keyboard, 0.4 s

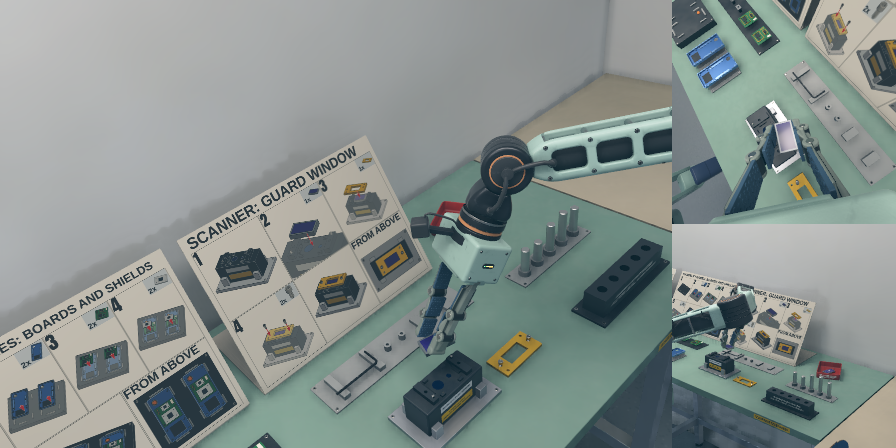R 40 667 628, -42 89 -16, -33 1 94, 29. Camera 793, -9 57 81, 99 16 0

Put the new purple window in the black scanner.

> d3 f16 s32 k1 q17 j5 x29
